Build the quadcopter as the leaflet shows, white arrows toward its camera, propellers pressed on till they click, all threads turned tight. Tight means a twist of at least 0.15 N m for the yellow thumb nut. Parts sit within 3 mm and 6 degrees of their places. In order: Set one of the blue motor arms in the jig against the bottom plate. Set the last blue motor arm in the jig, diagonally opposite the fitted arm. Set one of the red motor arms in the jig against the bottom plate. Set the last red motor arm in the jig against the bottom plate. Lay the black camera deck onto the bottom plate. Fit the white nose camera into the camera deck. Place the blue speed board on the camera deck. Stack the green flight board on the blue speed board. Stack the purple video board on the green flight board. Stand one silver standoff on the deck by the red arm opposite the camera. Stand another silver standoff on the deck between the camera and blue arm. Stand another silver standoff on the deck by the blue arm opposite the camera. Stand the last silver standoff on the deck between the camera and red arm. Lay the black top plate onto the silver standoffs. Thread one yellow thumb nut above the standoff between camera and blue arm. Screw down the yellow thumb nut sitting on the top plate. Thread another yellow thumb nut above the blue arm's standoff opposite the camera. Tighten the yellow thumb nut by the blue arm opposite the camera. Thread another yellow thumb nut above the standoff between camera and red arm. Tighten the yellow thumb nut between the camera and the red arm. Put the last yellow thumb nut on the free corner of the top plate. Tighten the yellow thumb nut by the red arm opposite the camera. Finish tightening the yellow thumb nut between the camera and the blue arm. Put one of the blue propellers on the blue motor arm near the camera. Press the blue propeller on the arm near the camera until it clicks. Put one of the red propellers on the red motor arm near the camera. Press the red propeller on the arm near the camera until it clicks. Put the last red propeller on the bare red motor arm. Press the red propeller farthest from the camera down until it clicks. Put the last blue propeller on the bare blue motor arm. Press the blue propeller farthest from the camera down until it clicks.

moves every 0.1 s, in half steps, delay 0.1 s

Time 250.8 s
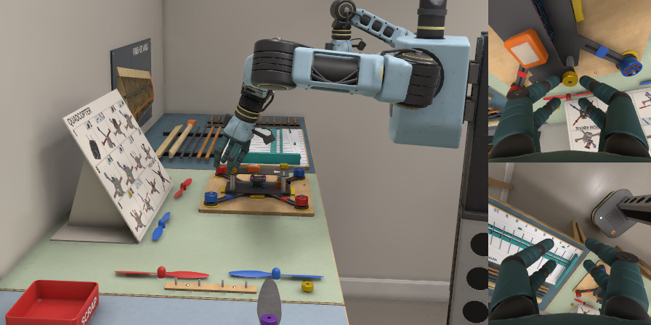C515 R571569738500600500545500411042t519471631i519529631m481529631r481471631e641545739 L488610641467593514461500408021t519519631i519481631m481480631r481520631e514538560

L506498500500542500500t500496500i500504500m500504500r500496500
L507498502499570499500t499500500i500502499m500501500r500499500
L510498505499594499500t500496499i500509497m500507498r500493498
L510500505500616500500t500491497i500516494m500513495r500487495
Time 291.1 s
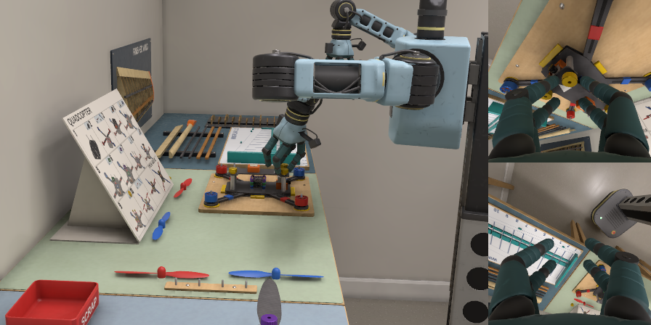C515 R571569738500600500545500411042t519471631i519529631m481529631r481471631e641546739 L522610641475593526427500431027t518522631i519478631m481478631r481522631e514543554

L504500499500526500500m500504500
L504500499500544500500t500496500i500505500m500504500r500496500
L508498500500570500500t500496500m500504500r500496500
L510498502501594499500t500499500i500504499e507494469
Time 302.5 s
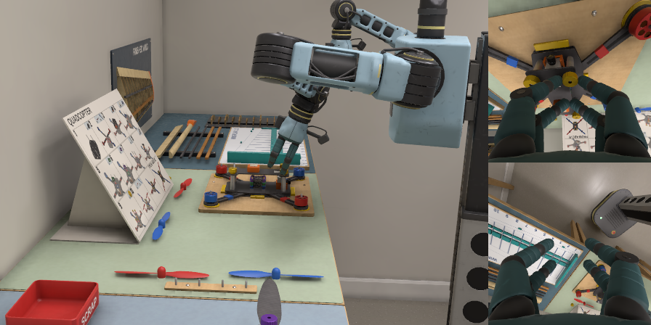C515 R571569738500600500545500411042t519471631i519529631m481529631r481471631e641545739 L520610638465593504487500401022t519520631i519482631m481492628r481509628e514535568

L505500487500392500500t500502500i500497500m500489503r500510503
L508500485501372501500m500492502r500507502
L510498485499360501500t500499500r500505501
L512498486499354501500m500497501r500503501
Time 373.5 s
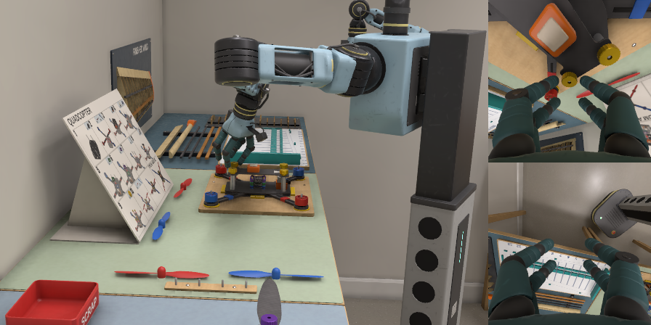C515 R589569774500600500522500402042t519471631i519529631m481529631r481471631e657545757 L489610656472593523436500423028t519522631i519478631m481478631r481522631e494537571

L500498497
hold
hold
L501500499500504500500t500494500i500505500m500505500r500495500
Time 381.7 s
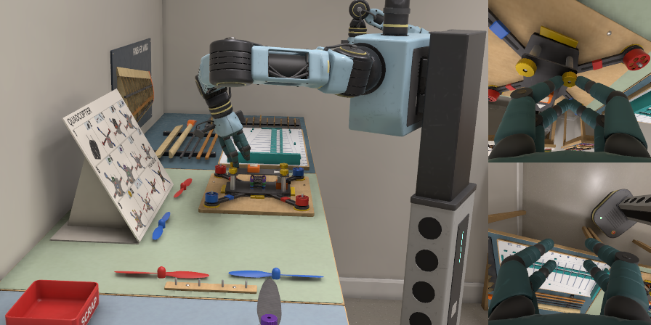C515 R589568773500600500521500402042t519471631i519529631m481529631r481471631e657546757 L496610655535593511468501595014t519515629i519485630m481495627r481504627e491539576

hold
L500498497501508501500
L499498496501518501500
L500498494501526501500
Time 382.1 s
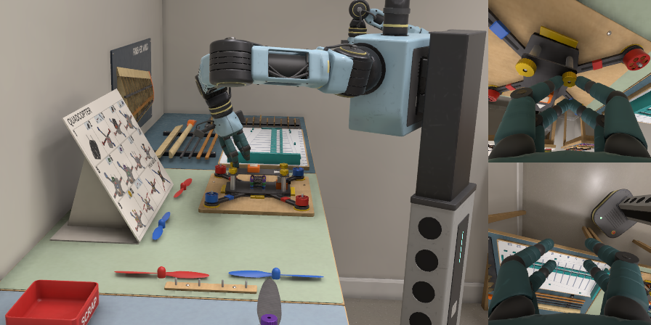C515 R589568773500600500522500402042t519471631i519529631m481529631r481471631e657546757 L496610654535593510472500596014t519515629i519485630m481495627r481504627e491539576

L499498496501528501500
L499498496501522501500
hold
hold
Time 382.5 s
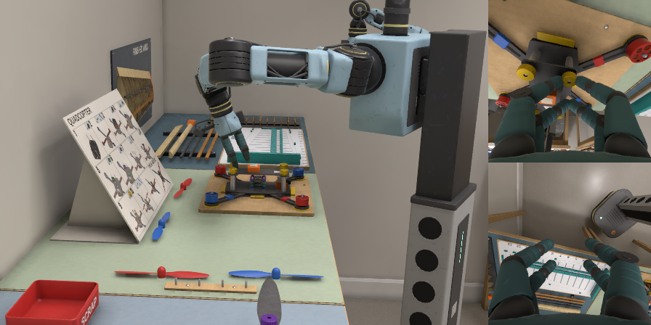C515 R590569773500600500522500402042t519471631i519529631m481529631r481471631e657546757 L496610654536593506484500599014t519515629i519484630m481495627r481504627e491539578

hold
hold
L497498497500508503500e498490507
L499498496501522501500t499470483i501546461
L499498493500534500500
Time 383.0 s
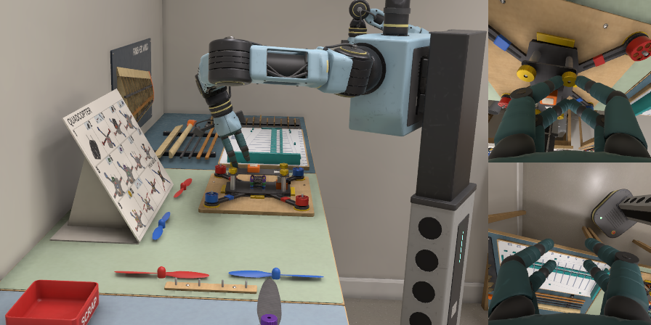C515 R590568773500600500522500402042t519471631i519529631m481529631r481471631e657545757 L496610654535593504489500599014t519515629i519484630m481495627r481504627e491538579

L499496493500540500500
L499496493500544500500
L499498493501544501500
L497498494501538501500
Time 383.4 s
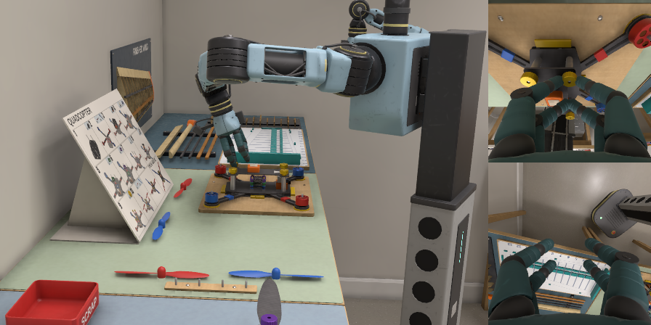C515 R589569773500600500522500402042t519471631i519529631m481529631r481471631e657545757 L496610653536593496512500599014t519515629i519485630m481495627r481504627e490538582

L499498496
hold
hold
hold
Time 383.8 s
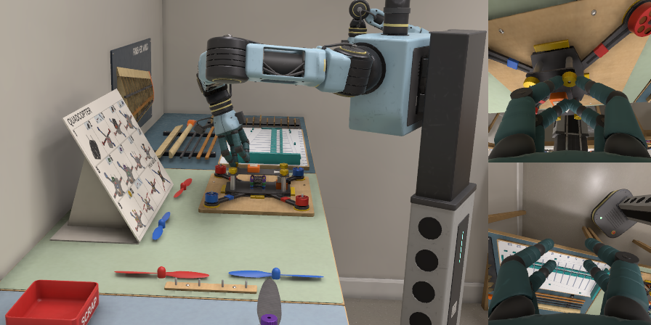C515 R589569773500600500522500402042t519471631i519529631m481529631r481471631e657545757 L496610652535593493522500598014t519515629i519485630m481495627r481504627e489538584

L499496499500504500500
L499496496500518500500
L499498496500532500500
L499498496501530501500
hold
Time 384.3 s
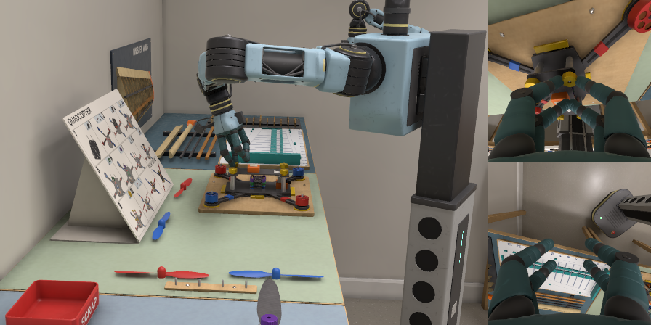C515 R589569773500600500521500402042t519471631i519529631m481529631r481471631e657545757 L496610652535593489532500595014t519515629i519484630m481495627r481504627e489538586

L496496498501508501500i501546460
hold
hold
hold
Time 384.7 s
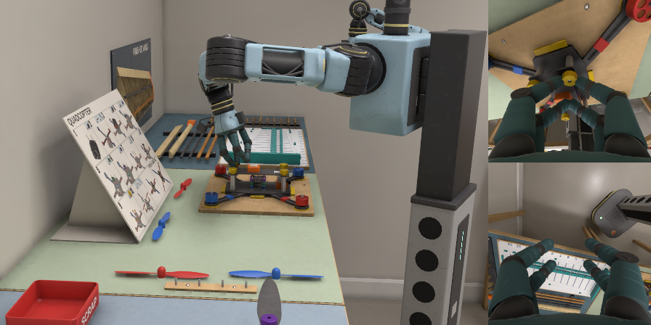C515 R590568773500600500522500402042t519471631i519529631m481529631r481471631e657545757 L496610652534593487537500593013t519515629i519485630m481495627r481504627e489538586

L500500497500500500500
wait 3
L500500497500500500500
hold
Lm500533470r500467470
Lm500532470r500468470
Li500545461r500469471
Lt500484493i500528485m500517488r500483488
Lt501500500i500499500m500496500r500503500
Lt500502500i500498500m500494500r500506500
Lt500504500i500496500m500492501r500508501
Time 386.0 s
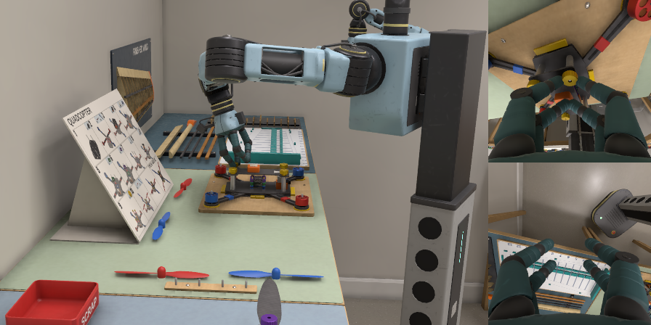C515 R589569773500600500521500402042t519471631i519529631m481529631r481471631e657545757 L496610652534593487537500593017t519517630i519483630m481492627r481507626e489538586

Lm500493501r500507501
Lt500502500i500498500m500496501r500504501
Lm500496501r500504501
Li500498500m500493502r500507502
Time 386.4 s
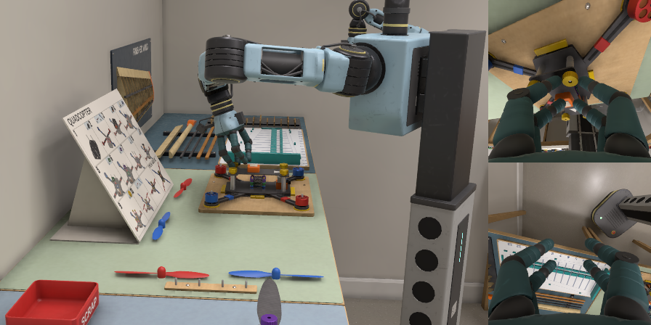C515 R589569773500600500521500402042t519471631i519529631m481529631r481471631e657545757 L496610651534593487537500593022t519520630i519481630m481486628r481513627e489538586

Lt500501501m500492503r500508503
Lt500502501i500498501m500493503r500507503
Lr500505502
hold
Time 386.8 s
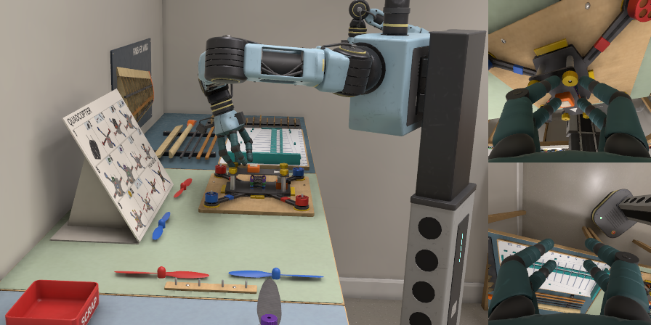C515 R589569773500600500521500402042t519471631i519529631m481529631r481471631e657545757 L496610651534593487537500593026t519521631i519479631m481478631r481521631e489538586

Li500499500
hold
Lt500502500i500498500m500499500
L499496499501500501500i500497500
L497494500r500501500
L496492501
L497490500i500500501
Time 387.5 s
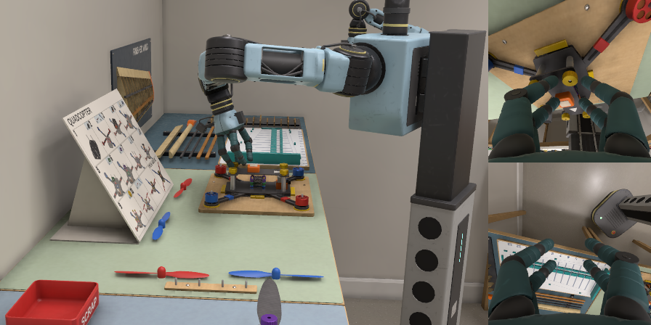C515 R589569773500600500522500402042t519471631i519529631m481529631r481471631e657545757 L496610652534593487537500593031t519523631i519476631m481477631r481523631e489538586

L500482500i500501500
L501474499
L503476497
hold
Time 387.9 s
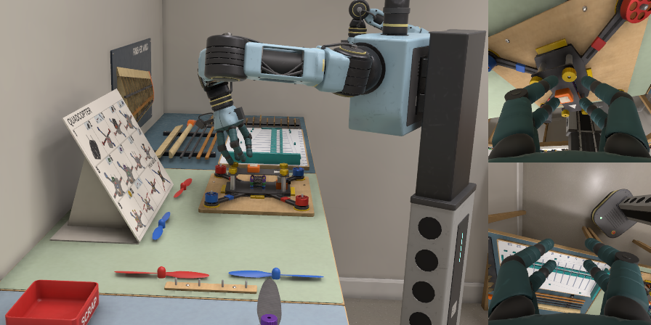C515 R589569773500600500522500402042t519471631i519529631m481529631r481471631e657545757 L496606652533593487537500593030t519523631i519477631m481477631r481523631e489537585

hold
L500498497
hold
hold
L501480499
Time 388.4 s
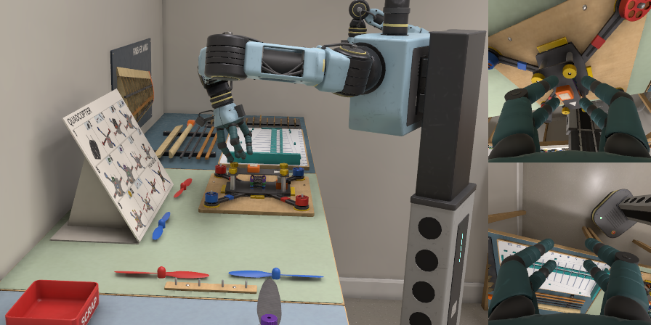C515 R589569773500600500522500402042t519471631i519529631m481529631r481471631e657545757 L496606652534593487537500593030t519523631i519477631m481477631r481523631e489537585

L501460499
L501444499
L502444496
L502460496
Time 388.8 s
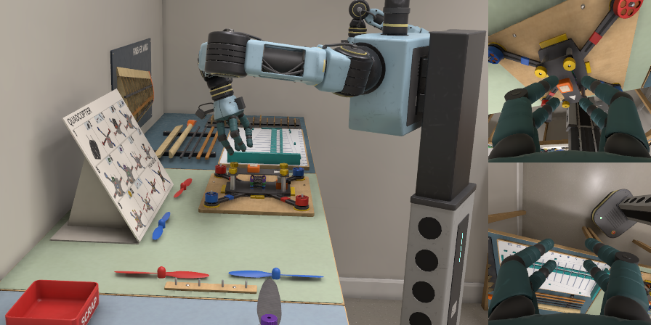C515 R589569773500600500522500402042t519471631i519529631m481529631r481471631e657545757 L496598652533593487537500593030t519523631i519477631m481477631r481523631e490534584

hold
hold
hold
hold
B496500500
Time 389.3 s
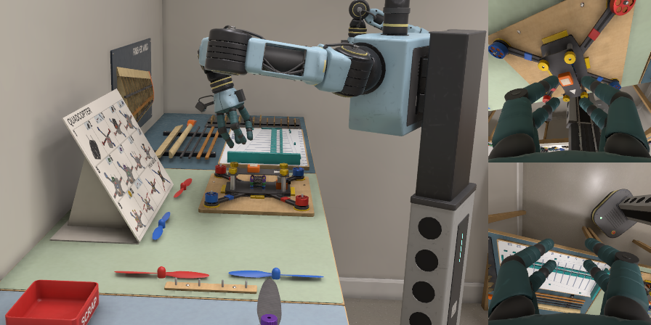C515 R589569773500600500521500402042t519471631i519529631m481529631r481471631e657545757 L496596652534593487537500593030t519523631i519477631m481477631r481523631e490534584

B484499500
L503498497 B468499500
B455498499
B448498499
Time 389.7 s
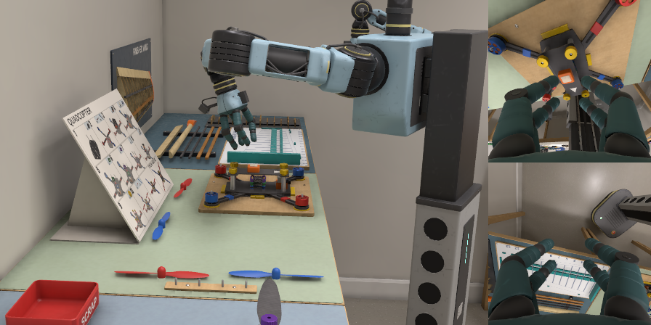C515 R596569770500600500521500402042t519471631i519529631m481529631r481471631e668546750 L502596648534593487537500593030t519523631i519477631m481477631r481523631e500534578

L506496495501500501500 B449498500
B457499500
B471499500
hold
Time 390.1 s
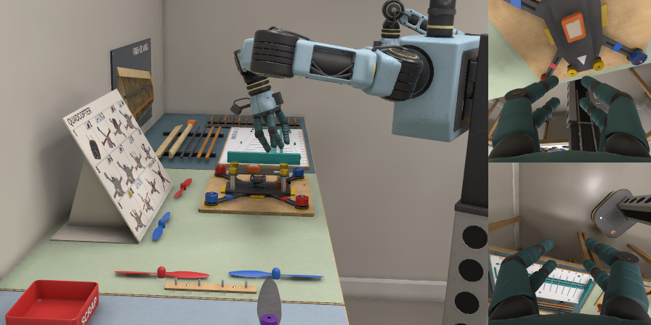C515 R616568758499600500521501402042t519471631i519529631m481529631r481471631e683545742 L522595637533594487537500593030t519523631i519477631m481477631r481523631e516534569

hold
L493504504
hold
hold
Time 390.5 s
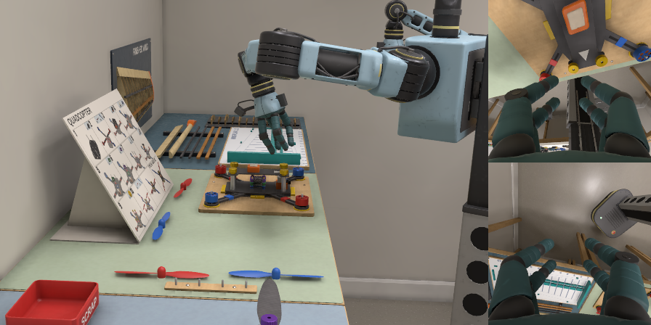C515 R615569759500600500521500402042t519471631i519529631m481529631r481471631e683545742 L521596637534593487537500593030t519523631i519477631m481477631r481523631e516534569

hold
hold
hold
hold
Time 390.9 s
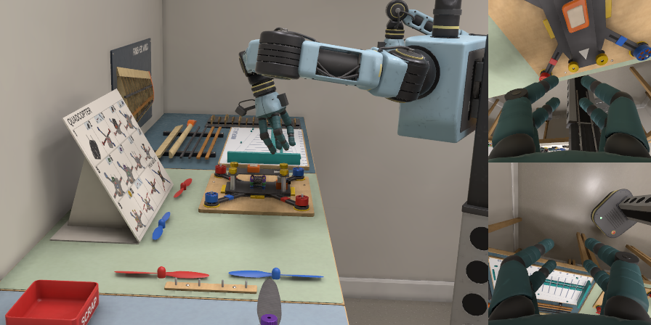C515 R616568758500600500521500402042t519471631i519529631m481529631r481471631e683545741 L522596637533593487537500593030t519523631i519477631m481477631r481523631e516534569

L500500500500488500500
L503502503500472500500
L503504509500442500500
L501508513500414500500
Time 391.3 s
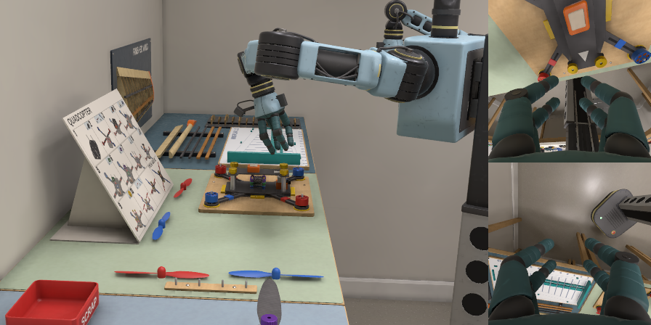C515 R616569758500600500521500402042t519471631i519529631m481529631r481471631e684546741 L522596638534593490528500596030t519523631i519477631m481477631r481523631e516534567

L501510518500392500500
L501512521500378500500e517504448
L501512524500372500500e518500452
L502510526500370500500
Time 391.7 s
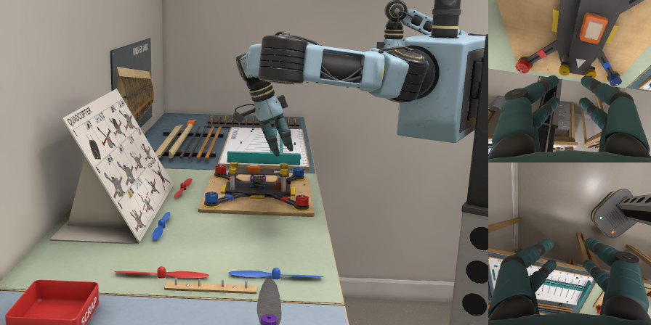C515 R616568758500600500521500402042t519471631i519529631m481529631r481471631e683545741 L522598641533594511468500595030t519523631i519477631m481477631r481523631e519535560

L504512524500370500500
L505512526501368499500
L506512527503368500500
L506512527503368500500e501484504
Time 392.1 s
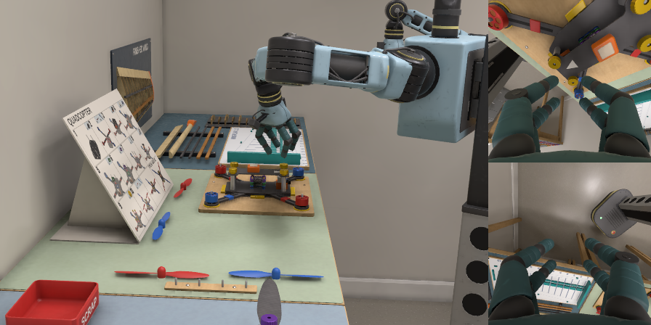C515 R616568758500600500521500402042t519471631i519529631m481529631r481471631e683545741 L522600646516594531412500547030t519523631i519477631m481477631r481523631e521535554

L505512528503370500500e492478527
L506514530501370499500
L505514528501374499500
L503516527503384500500
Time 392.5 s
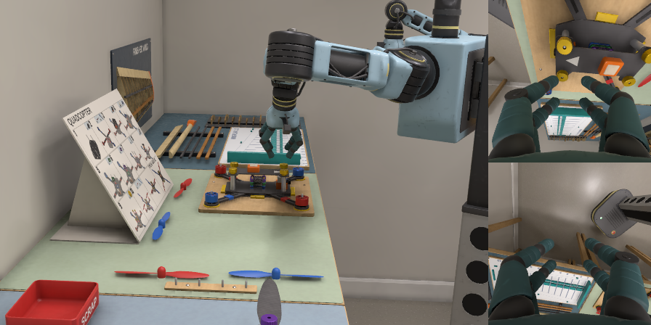C515 R616568758500600500521500402042t519471631i519529631m481529631r481471631e683546742 L522602651491594534403500475030t519523631i519477631m481477631r481523631e519532561

L504518521503410500500
L504518513503438500500
L503512506
hold
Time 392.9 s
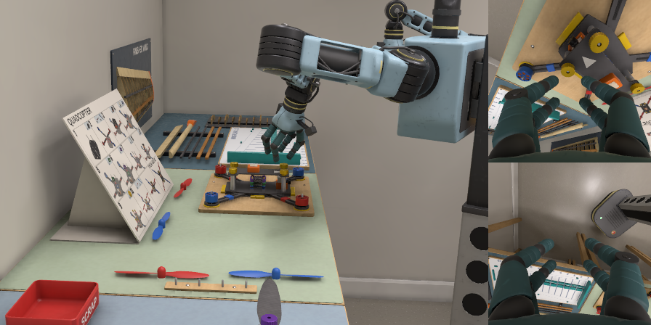C515 R616569758500600500521500402042t519471631i519529631m481529631r481471631e683546742 L522606655476593526427500432030t519523631i519477631m481477631r481523631e516531570

L500502497500496500500
hold
hold
L502506496
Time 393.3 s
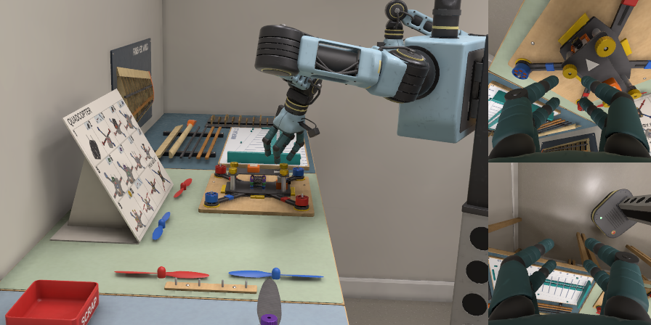C515 R616569758500600500521500402042t519471631i519529631m481529631r481471631e683546742 L522606655475593525429500430030t519523631i519477631m481477631r481523631e516532571

L503512494
L503518494500498500500
L502520496
L502516496
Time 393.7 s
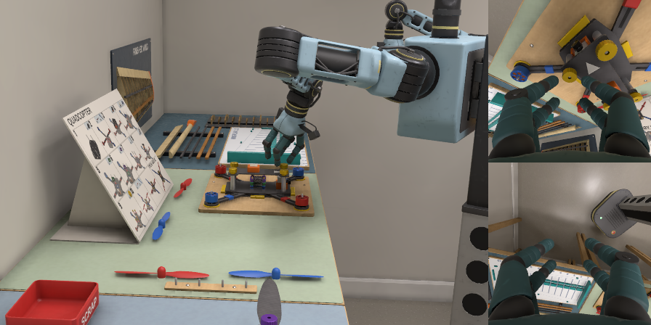C515 R616569758500600500521500402042t519471631i519529631m481529631r481471631e683546742 L522609655475593525429500429030t519523631i519477631m481477631r481523631e516533571

hold
hold
L501500499
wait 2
L501500499501506501500t500496500i500505500m500505500r500496500
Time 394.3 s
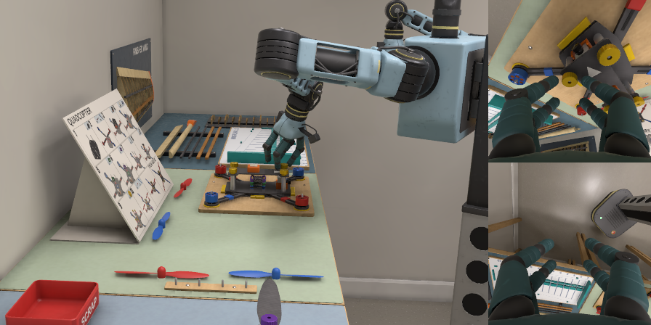C515 R616569758500600500521500402042t519471631i519529631m481529631r481471631e683546742 L522610655475593525430500429030t519523631i519477631m481477631r481523631e515533572

L501498499501512501500e502494496
L503498500500526500500i500505500
L504498502500542500500t500496500i500505500m500505500r500496500
L507500502500570500500t500496500i500504500m500504500r500496500
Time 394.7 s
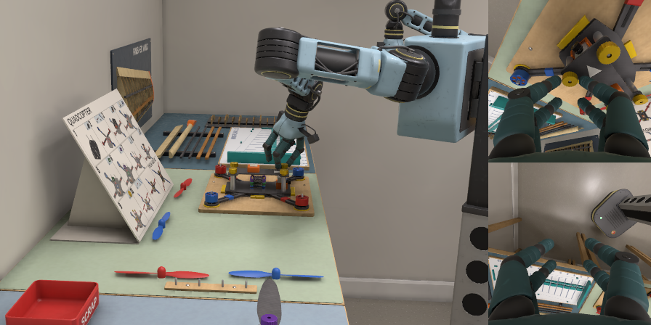C515 R616568758500600500521500402042t519471631i519529631m481529631r481471631e684545741 L523610655477593527423500436021t519520631i519482631m481482631r481519631e516533570

L510500502500594500500t500496500r500496500e509502466
L511498500501618499500t500499500i500503499r500498500e511502468
L513498499501634499500t500495498i500511496m500509497r500492497
L514498498501642499500t500490496i500518492m500515493r500486494
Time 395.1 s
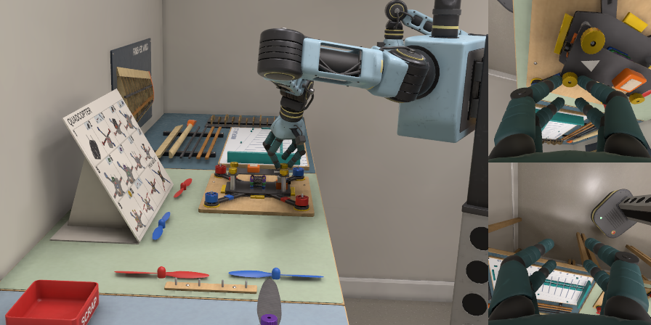C515 R616569758500600500521500402042t519471631i519529631m481529631r481471631e683546742 L525610656495594535401500485018t519518631i519483631m481485631r481516631e517533565

L514498495503646500500t500488495i500521491m500517492r500484493
L514498492503648500500t500488496i500521491m500513494r500487495
L513496490503650500500i500521491r500491496
L510496488501650499500e484510562
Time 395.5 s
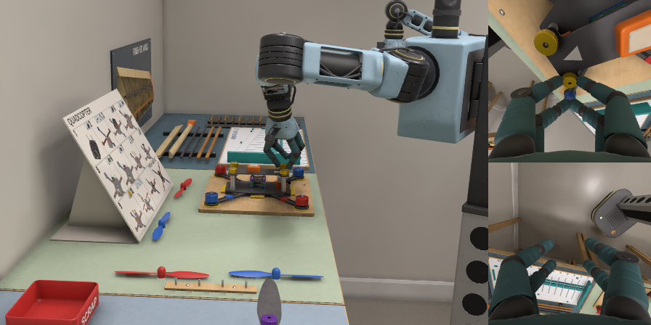C515 R616568758500600500521500402042t519471631i519529631m481529631r481471631e683546742 L527610655522594527422500562015t519516630i519484631m481495627r481507627e516537567

L509498486501650499500
L505498485501650499500
L503498483501642499500
L502496487500602500500
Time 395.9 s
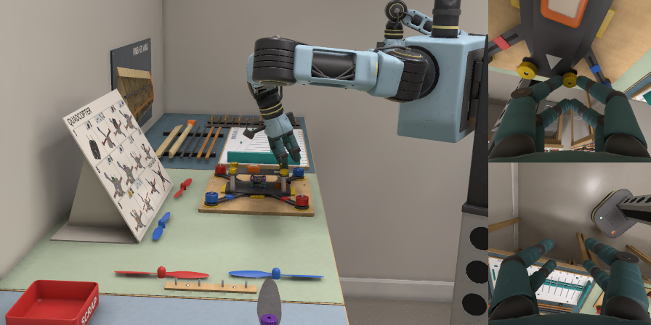C515 R616569758500600500521500402042t519471631i519529631m481529631r481471631e683545741 L529610652536593502495500600015t519516630i519484631m481495627r481507627e514538579

L502498493500556500500
L502498496
hold
hold
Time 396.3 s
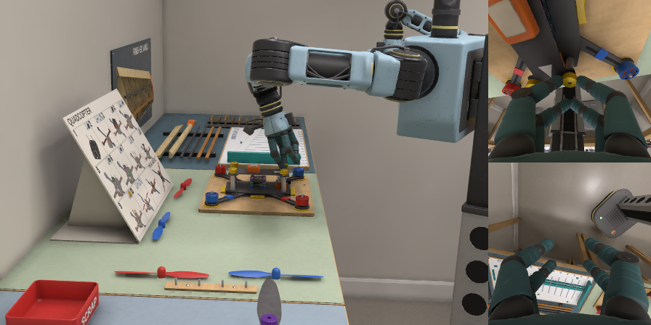C515 R616569758500600500521500402042t519471631i519529631m481529631r481471631e684546741 L529610651535593490529500596015t519516630i519484631m481495627r481507627e513539583

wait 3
L501496499
hold
hold
L501496499500496500500t500494498i500511496m500504498r500496498
L503496500500490500500t500501500i500501500m500499500r500499500
L503496500500474500500t500502500i500498500m500498500r500502500
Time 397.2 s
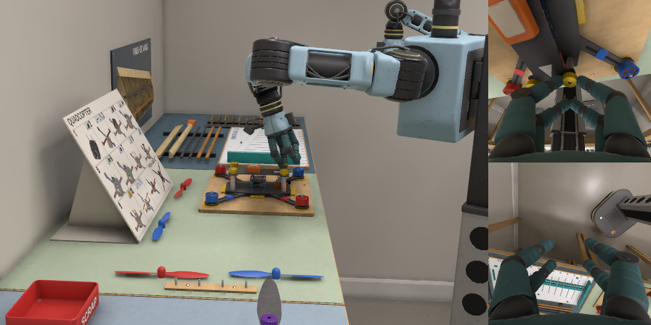C515 R616569758500600500521500402042t519471631i519529631m481529631r481471631e684546741 L529610651535593490528500596016t519516631i519484631m481495627r481507627e513539583

L503496503501458501500t500504500i500496500m500496500r500504500
L501498504501430501500t500504500i500496499m500496500r500505500e504490466
L501500507500406500500t500503500
L497500508500382500500t500501500m500494501r500505501
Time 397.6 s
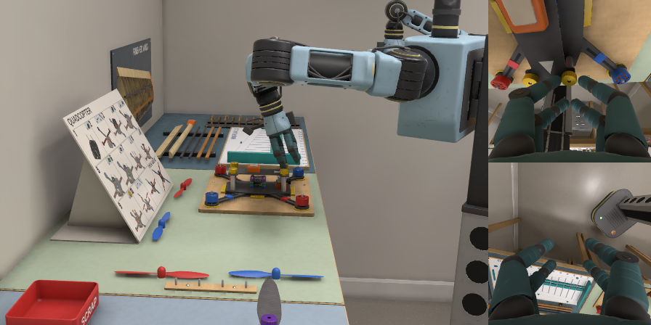C515 R616569758500600500521500402042t519471631i519529631m481529631r481471631e684546741 L529609652536593500501500600024t519521631i519480631m481491627r481511628e514537577

L495500510500366500500i500499500m500492502r500507502
L493498510500356500500t500501500m500491502r500508502
L491498508500352500500m500492502r500507502
L490498507501350499500m500494502r500505502
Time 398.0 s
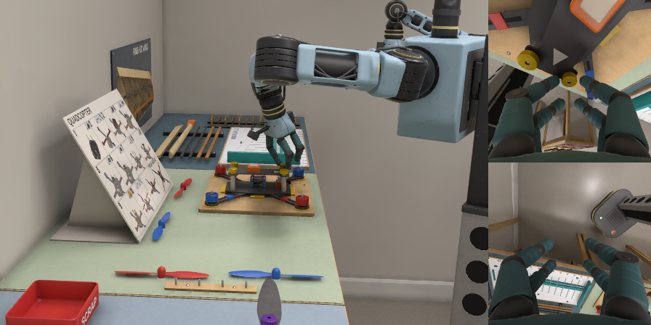C515 R616568758500600500521500402042t519471631i519529631m481529631r481471631e683546741 L527610655523594527424500565027t519522631i519478631m481482629r481519630e516536567

L489498505501350499500e509476480
L487498501501350499500r500502501e504476502
L487498498501352499500e498478521
L487498495501352501500
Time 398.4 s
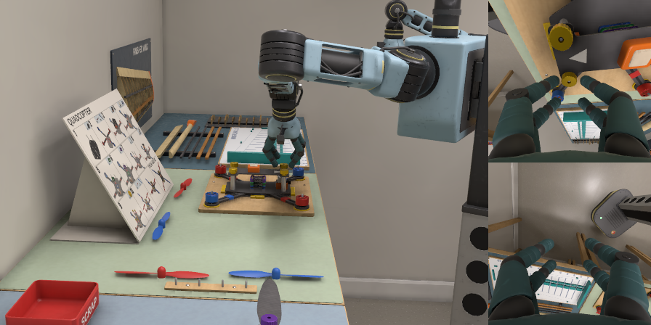C515 R616568758500600500521500402042t519471631i519529631m481529631r481471631e683545742 L525610656499594535400500496027t519522631i519478631m481479631r481521631e517532565

L487498493501358501500e486508549
L492498494503396503500e487518542
hold
L497498497503478500500
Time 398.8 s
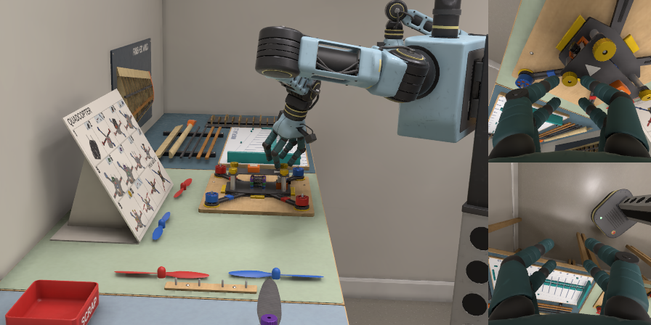C515 R616569758500600500521500402042t519471631i519529631m481529631r481471631e683545741 L523609655475593526427499431027t519522631i519478631m481478631r481522631e515533572

hold
hold
hold
hold
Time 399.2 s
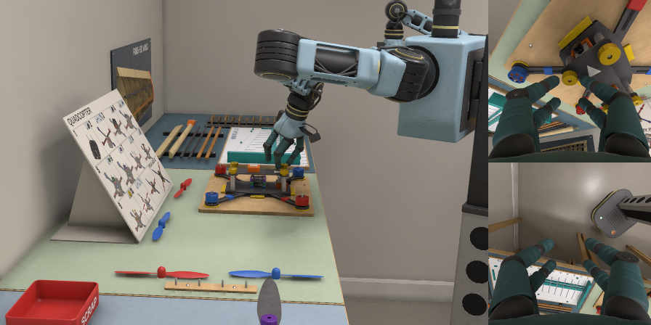C515 R616569758500600500521500402042t519471631i519529631m481529631r481471631e683545741 L522609655474593525431500428027t519522631i519478631m481478631r481522631e515534572

hold
L500502497
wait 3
Lt500495500i500506500m500505500r500495500
L501498499500504500500t500490500i500510500m500510500
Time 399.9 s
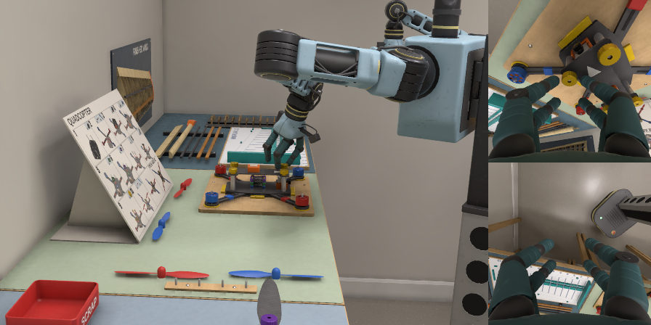C515 R616569758500600500521500402042t519471631i519529631m481529631r481471631e683545741 L522610655474593525431500428027t519522631i519478631m481479631r481522631e515534572

L501498499500508500500i500505500m500504500
L503498500500512500500t500496500i500499500m500505500r500495500
L504500499500518500500t499501499i500499499m500503500r500495500
L506500500500526500500r500495500
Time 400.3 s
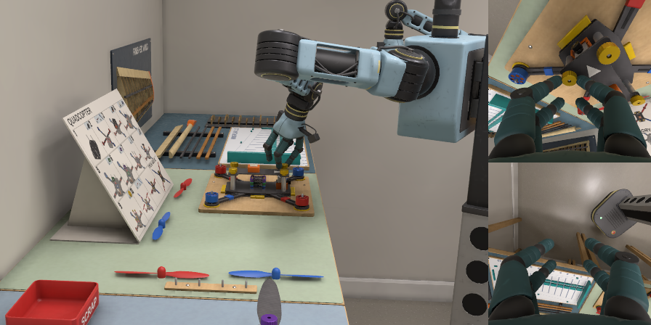C515 R616568758500600500521500402042t519471631i519529631m481529631r481471631e683545741 L522610655475593526428500431019t519516632i519481632m481485631r481516631e515534571

L506500500500536500500t500486494i500521491m500517492r500483492
L507500502500550500500t500473487i500538479m500533479r500468479
L507498502500564500500t500464478i500547463m500541464r500460464
L507498502500576500500i500546464m500535469r500466470e506498472
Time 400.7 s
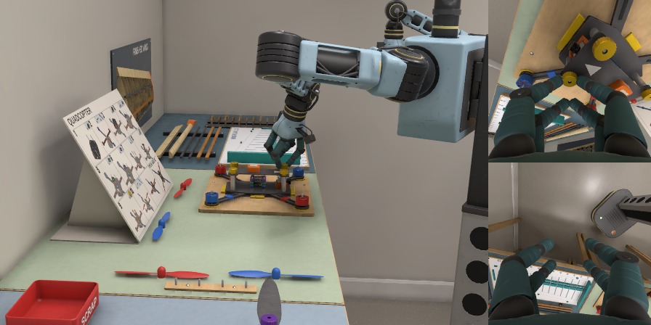C515 R616569758500600500521500402042t519471631i519529631m481529631r481471631e683545741 L523610655482593531414500449014t519515630i519485630m481495627r481505627e516535567

L508498500500580500500t500467479i500545465m500533471r500467472
L510498499500582500500t500467480m500533472r500468473
L510498499500582500500
L510498499501582501500
